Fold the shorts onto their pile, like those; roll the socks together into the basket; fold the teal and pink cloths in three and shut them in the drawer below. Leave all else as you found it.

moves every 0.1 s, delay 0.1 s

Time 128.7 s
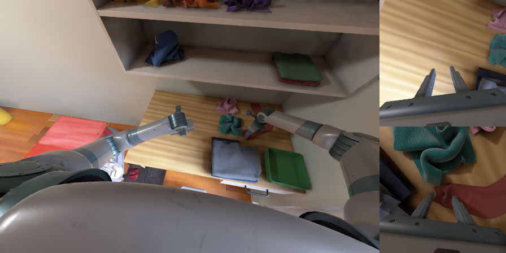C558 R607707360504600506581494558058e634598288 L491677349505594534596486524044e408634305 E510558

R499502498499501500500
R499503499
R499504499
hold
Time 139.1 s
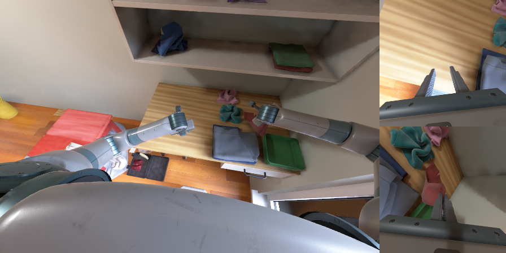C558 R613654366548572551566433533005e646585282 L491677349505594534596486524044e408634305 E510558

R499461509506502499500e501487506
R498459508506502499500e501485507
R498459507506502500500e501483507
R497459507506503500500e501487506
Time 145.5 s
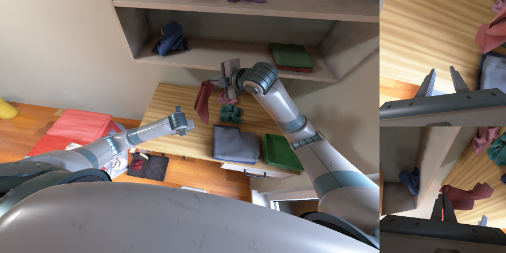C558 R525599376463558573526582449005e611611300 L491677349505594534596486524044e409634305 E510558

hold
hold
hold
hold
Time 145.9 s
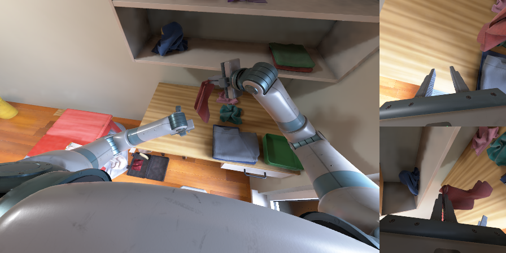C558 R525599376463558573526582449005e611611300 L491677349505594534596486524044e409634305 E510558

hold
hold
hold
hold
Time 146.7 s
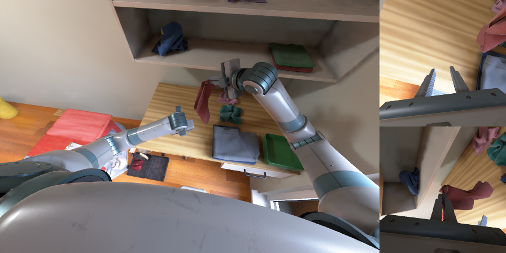C558 R525599376463558573526582449005e611611300 L491677349505594534596486524044e409634305 E510558

hold
hold
hold
hold
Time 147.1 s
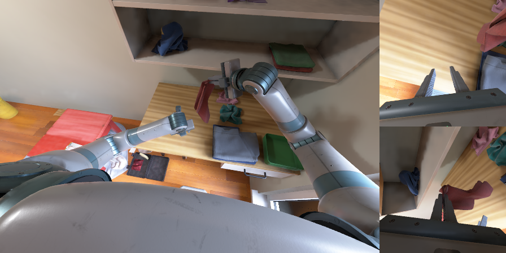C558 R525599376463558573526582449005e611611300 L491677349505594534596486524044e409634305 E510558

hold
hold
hold
hold
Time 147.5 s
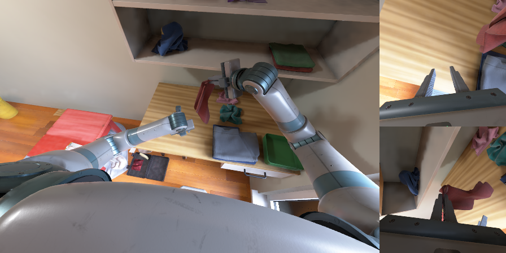C558 R525599376463558573526582449005e611611300 L491677349505594534596486524044e409634305 E510558

hold
hold
hold
R500505499 L497497503502500500535
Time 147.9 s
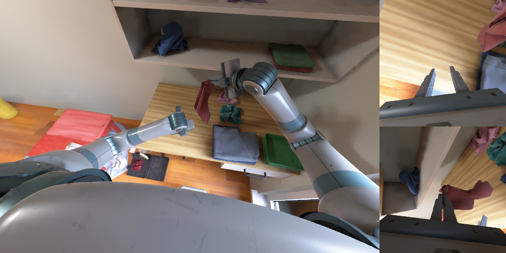C558 R525599376463558573526582449005e611611300 L491677349505594534596486524044e409634305 E510558

R500511499 L494495507505500499500
R500519499 L490493511507500499500
R500522499 L488492513507500498500
R500525499 L487491514507500499500
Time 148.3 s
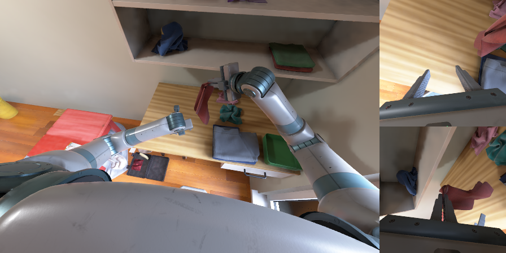C558 R525603376463558573526582449005e611613298 L489676352506592538596484523079e406633304 E510558

R500527498 L487490515507500498500
R501527499 L487490515507500499500
R501526499e504512485 L487490514507500499500
R501522499 L488491513507500499500
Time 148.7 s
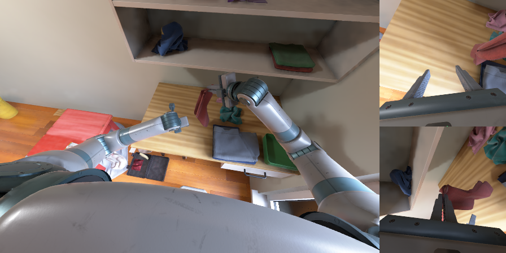C558 R525614376463558573526582449005e612620291 L484672358508588547596480522079e400631304 E510558

R500518499 L491492510507500499500
R499511498 L494495506505500499500
L497497502
hold
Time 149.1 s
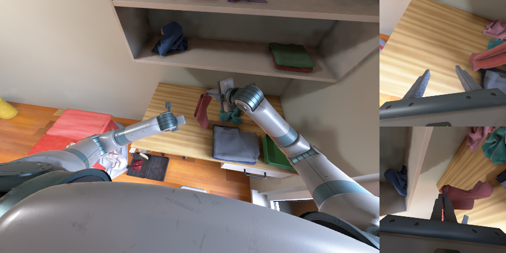C558 R525619376463558573526582449005e613621288 L482670361509585552595478520079e396630303 E510558

hold
hold
hold
hold
L501499499
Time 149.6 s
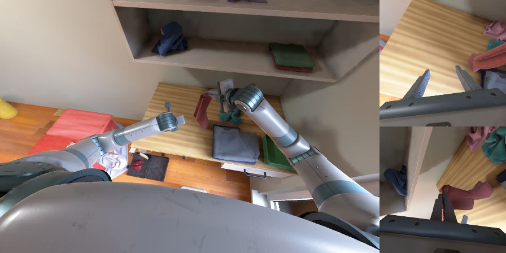C558 R525619376463558573526582449005e612622288 L481670361509585552595478520079e396630302 E510558

L502499499
hold
hold
hold
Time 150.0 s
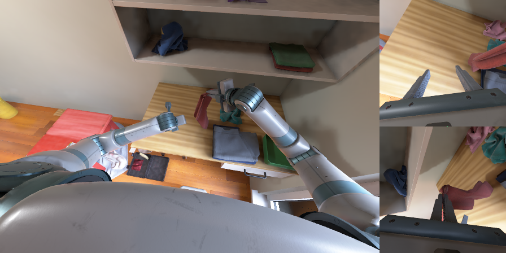C558 R525619376463558573526582449005e612622288 L482670361509585552595478520079e396630303 E510558

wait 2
L499498501501501500500
L499497503503502501500
L498495506504504502500
L497493508506505503500e498498500
L496491511507506504500e497499499
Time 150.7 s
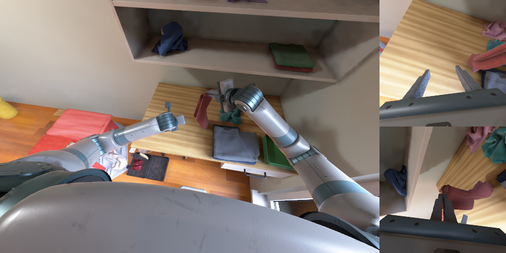C558 R525619376463558573526582449005e612622288 L482670362509584554596478518079e396629303 E510558

L495490514509507506500e497500497
L495489516510509507500e496499498
L494486518512510508500e495499497
L493484520513511509500e494499497
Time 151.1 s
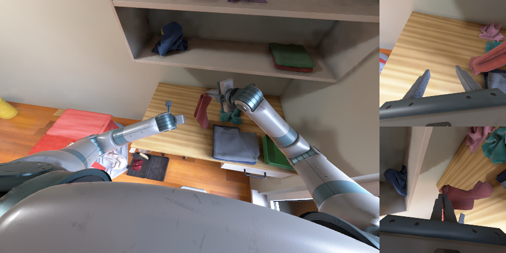C558 R525619376463558573526582449005e613622288 L480667367509579561598483508079e394629302 E510558

L492481521515512511500e493498496
L491478523516513513500e493498496
L491475523518514516500e492498495
L490472524519515518500e492498495
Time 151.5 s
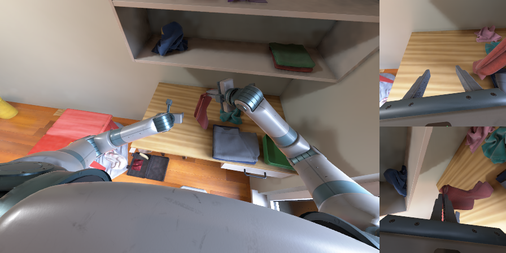C558 R525619376463558573526582449005e613622288 L477661375509569572600496491079e392628300 E510558

L490469523520515520500e491497495
L489466523521515522500e490497494
L489463521522515525500e490497494
L489460519524515527500e489497493
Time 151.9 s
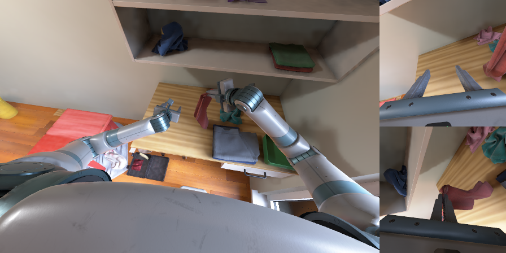C558 R525619376463558573526582449005e613622288 L474651383509553584594523476079e389627299 E510558

L490457517525514530500e489497493
L491455515526513533500e489496493
L492453512527512536500e489496493
R501499499 L493452508527511538500e488495493
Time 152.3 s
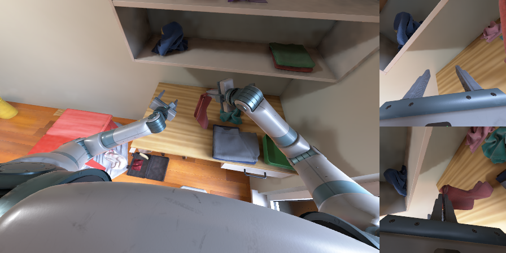C558 R525619376463558573526582449005e613622288 L470637390510530595574561472079e385626296 E510558

L495451504528510540500e488495492
L497450500529508542500e487495492
L500451495530507544500e488495492
L502452491531505546500e488495492
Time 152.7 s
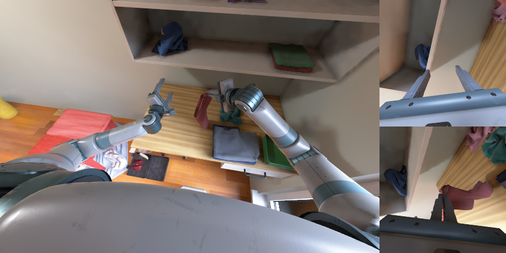C558 R525619376463558573526582449005e613622288 L468620393514504599533594491079e380624294 E510558

L504453487532503548500e487494492
L507456483533501549500e488493492
L510460479533499550500e488493492
L512464476534497550500e488492492
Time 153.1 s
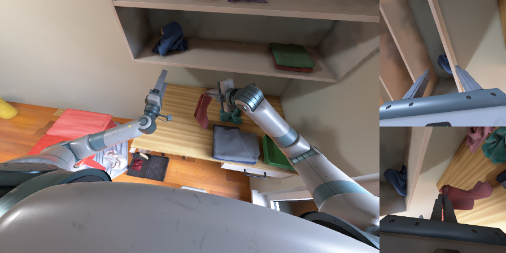C558 R525619376463558573526582449005e613622288 L469604389524479595477594527079e375621291 E510558

L514468474535495551500e488492493
L516473472537494551500e488492493
L518479470538493550500e489492493
L519484468539492549500e489492493
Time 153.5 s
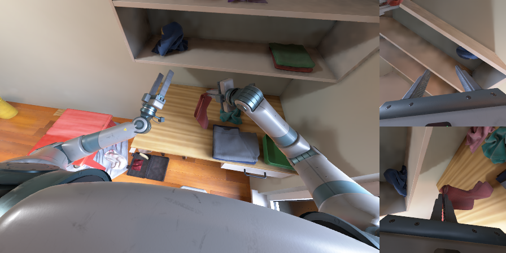C558 R525619376463558573526582449005e613622288 L474592380541460582426537556079e370618287 E510558

L519490468539491549500e489491493
L519496468540490548500e489491494
L519501468541489547500e489491494
L518506469541489545500e490490495
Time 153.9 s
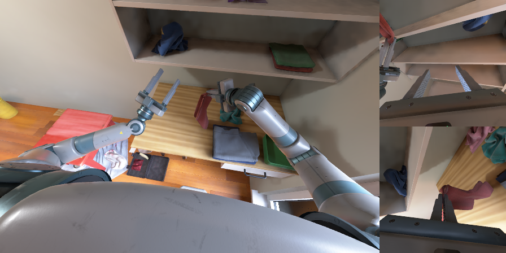C558 R525619376463558573526582449005e613622288 L480589371557455569418472550079e366616285 E510558

L516511471541490544500e489489495
L515515474541490543500e489489496
L513518476541491542500e490490496
L511521479541491540500
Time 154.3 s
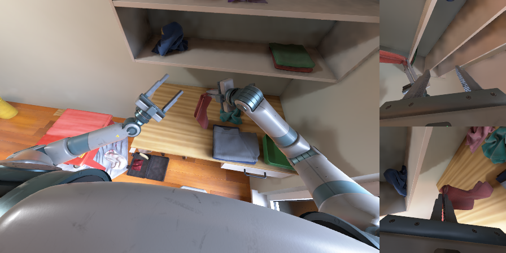C558 R525619377463558573526582449005e613622288 L485592361573460556445417512079e363612282 E510558

L508523481541492538500
L505525484540493537500
L503526486539494535500
L501527489537495534500
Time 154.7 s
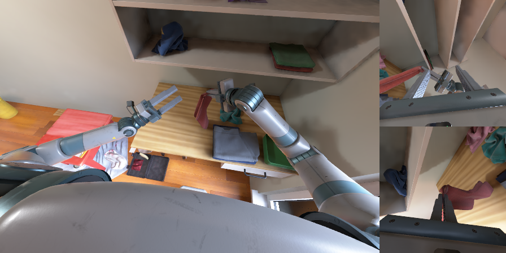C558 R525619377463558573526582449005e613622288 L488600355584472547490408463079e359609280 E510558

L499526491536495532500
L498525494535496530500
L496524495533497528500
L495523497531498527500
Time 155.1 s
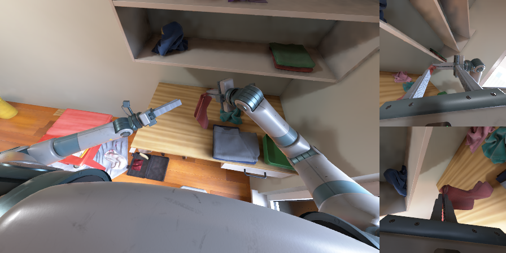C558 R525619377463558573526582449005e613622288 L488610352589487543526436428079e357606278 E510558

L494522498529498525500
L493519499527498523500
L493517500524499521500
L492515501522499520500
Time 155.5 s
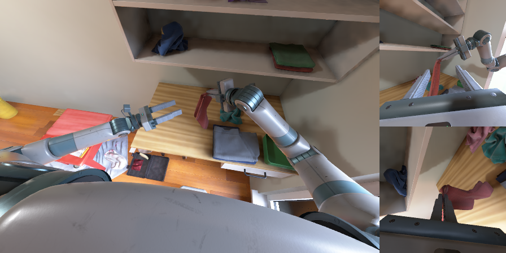C558 R525619377463558573526582449005e613622288 L486618351590499543542477412079e355604277 E510558

L493513502520499518500
L493512502518499515500
L494510501515500513500
L495508501513500511500
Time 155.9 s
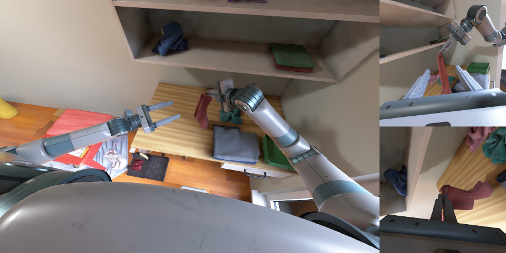C558 R525619377463558573526582449005e613622288 L483624352589509546545512411079e353601276 E510558

L496506500510500509500
L497504500508500507500
L498502500505500505500
hold
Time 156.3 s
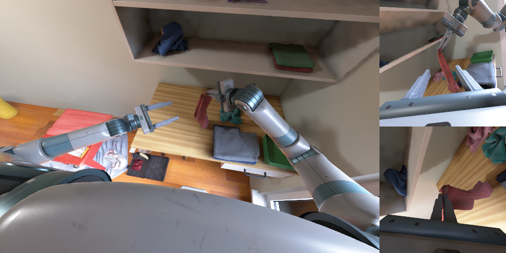C558 R525619377463558573526582449005e613622288 L481626353588512547542526413079e352601276 E510558

hold
hold
L501499498
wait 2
L502499498
hold
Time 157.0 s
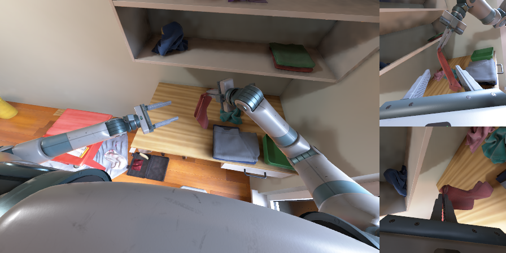C558 R525619377463558573526582449005e613622288 L481626353587513547542529414079e352600276 E510558

hold
L501498498
hold
hold
L501499499
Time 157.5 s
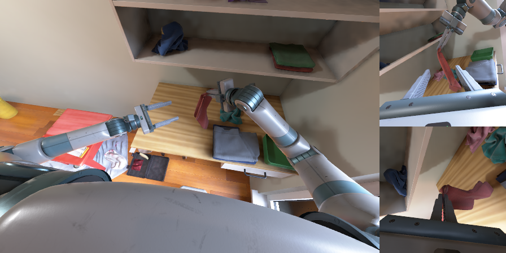C558 R525619377463558573526582449005e613622288 L481626353587513547542529414079e352600276 E510558

L503500502
L507502506500499499500
L513504513500499497500
L519505519500498495500
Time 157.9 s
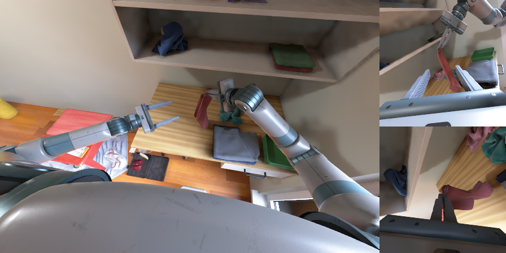C558 R525619377463558573526582449005e613622288 L482627355587513547542529414079e353601277 E510558

L526505524500498494500
R501499499501500501500 L533506527500498494500
L540505530499498494500
L548504530499499493500
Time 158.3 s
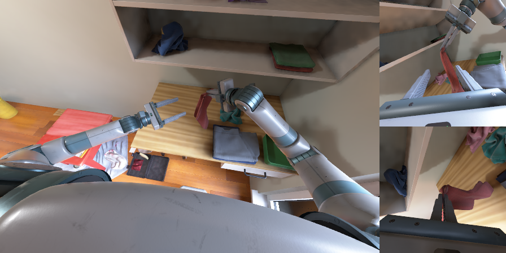C558 R525619377463557573526582449005e613622288 L493629365587506549547525415079e365614284 E510558

L553502530499499493500
R501499498500500500500 L558500527500500493500
L560497524500501494500
L559494520500502495500
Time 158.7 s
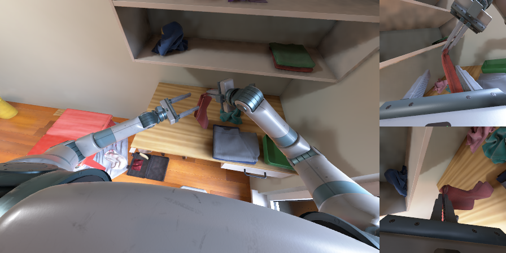C558 R525619376463557573526582449005e613622288 L509630374587499549548520415079e378623292 E510558

L555492516500502496500
L549491512500502497500
L540492508500502498500
L529493505500502499500
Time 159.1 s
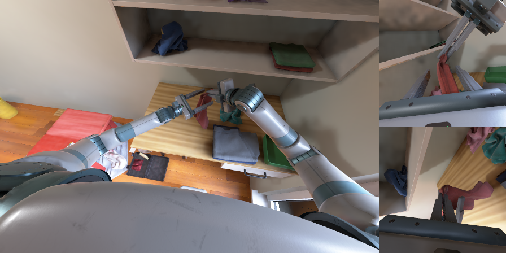C558 R525619376463557573526582449005e613622288 L530627380588494547547518414079e398630304 E510558

L518496502
hold
hold
hold
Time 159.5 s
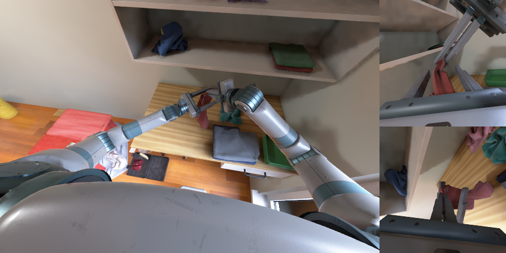C558 R525619376463557573526582449005e613622288 L534626381589494546546518413079e402630306 E510558

hold
hold
hold
L499499499
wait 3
L500499499500500500471
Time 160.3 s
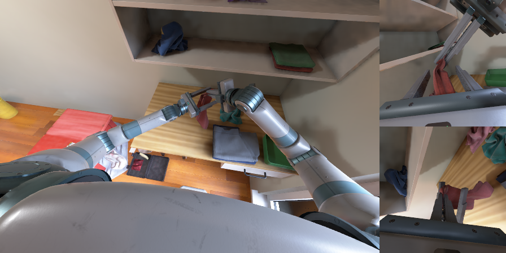C558 R525619376463557573526582449005e613622288 L534626381589494546546518413079e401630306 E510558

hold
hold
hold
L500499499500500500475
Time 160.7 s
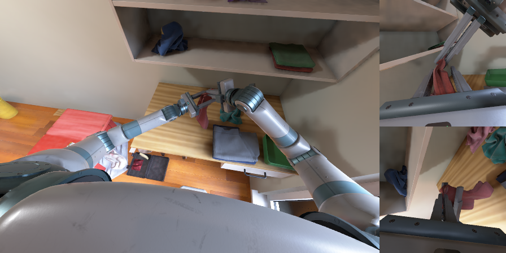C558 R525619376463557573526582449005e613622288 L534626382589494546546518413050e401630306 E510558

hold
L500499499500500500475
hold
hold
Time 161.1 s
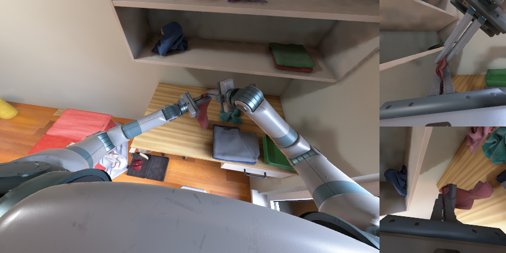C558 R525619376463557573526582449005e613622288 L534626382589494546546517413004e401630307 E510558

hold
hold
hold
hold
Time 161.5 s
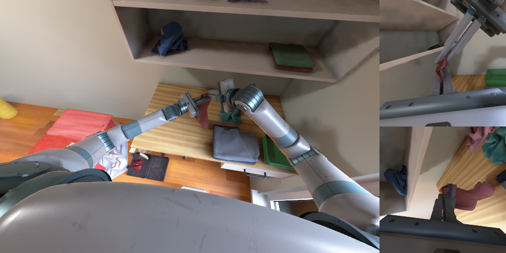C558 R525619376463557573526582449005e613622288 L534626382589494546546517413004e401629307 E510558

hold
hold
hold
hold
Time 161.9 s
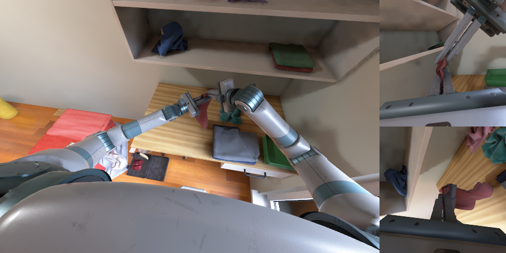C558 R525619376463557573526582449005e613622288 L534626382589494546546517413004e401629307 E510558

hold
hold
hold
hold
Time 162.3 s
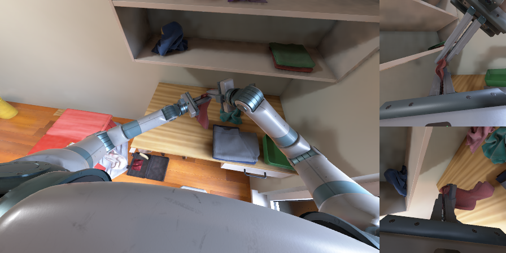C558 R525619376463557573526582449005e613622288 L534626382589494546546517413004e401629307 E510558

hold
hold
hold
hold
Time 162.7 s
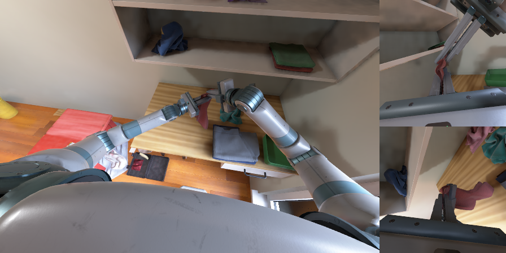C558 R525619376463557573526582449005e613622288 L534626382589494546546517413004e401629307 E510558

hold
hold
hold
hold
hold
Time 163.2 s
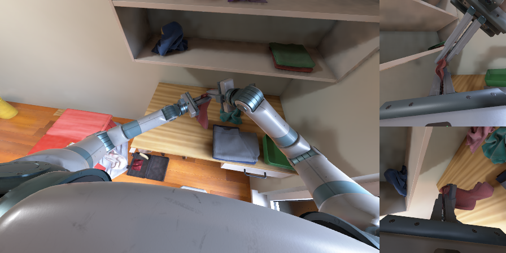C558 R525619376463557573526582449005e613622288 L534626382589494546546517413004e401629307 E510558

hold
hold
hold
hold
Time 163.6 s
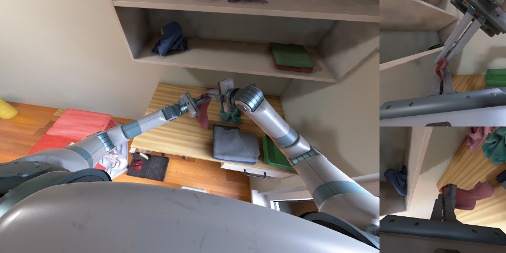C558 R525619376463557573526582449005e613622288 L534626382589494546546517413004e401629307 E510558

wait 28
R500495498500500500515
R501491496
R503487493
R505487491500500500510
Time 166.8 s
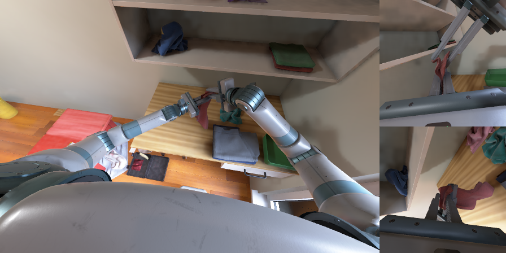C558 R525617375463557573526582449020e613621288 L534627382589494546546518413004e401630306 E510558

R508486488501500499500
R511486486501500498500
R514485482502499497500
R518486481502499497500
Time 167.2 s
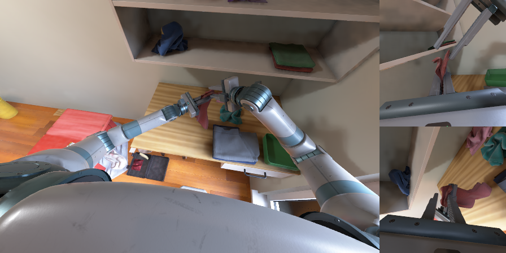C558 R529612371463557573528582450030e616619288 L534627382589494546546518413004e401630307 E510558

R521488481502499496500e523488490
R522491484502499496530
R523497488501498494500
R523504491501498491500
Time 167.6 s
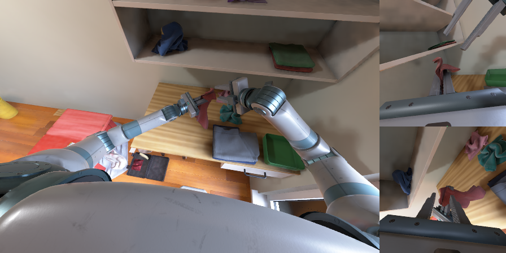C558 R535609366465557574532582452058e622616285 L534627382589494546546518413004e401630307 E510558

R524511492501497489500
R525516493501497489500
R526522493500497489500
R527526493500497489500
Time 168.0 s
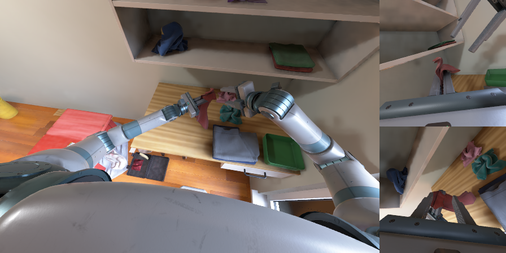C558 R544613364469560574543578455060e629613280 L534627382589494546546518413004e401630306 E510558

R527530493500497488500e519495478
R527531493501497488500e518495477
R525532493501497488500e516496478
R524532494501498488500e513498479
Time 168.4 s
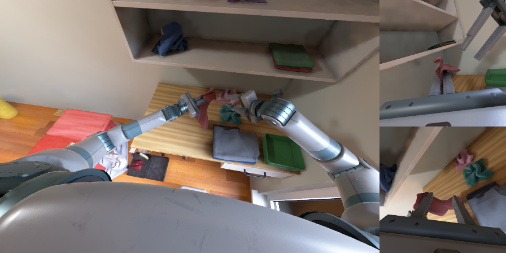C558 R553624362476564573556571457060e636611272 L534627382589494546546518413004e401630307 E510558

R522530494501498488500
R521528494501497488500
R519524495501497489500
R517520496500497489500
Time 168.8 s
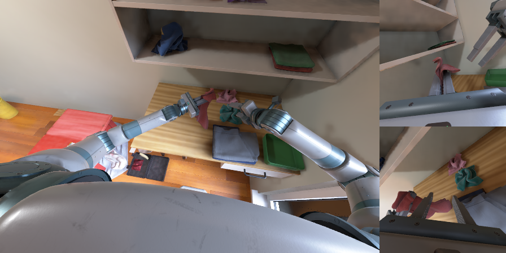C558 R562636360483566573568562460060e641611264 L534627382589494546546518413004e401630307 E510558

R510512497
R504505498500499496500
hold
hold
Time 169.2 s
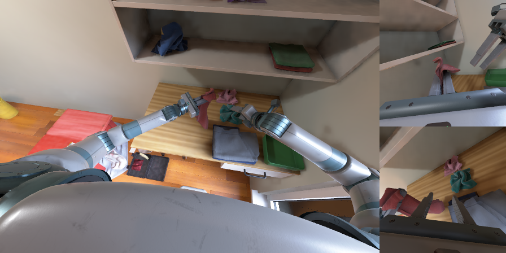C558 R565639360486567573572557461060e642610262 L534627382589494546546518413004e401630307 E510558

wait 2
L499499499499500499500
L499499499497500498500
L499499499495500497500
L499500498492501496500
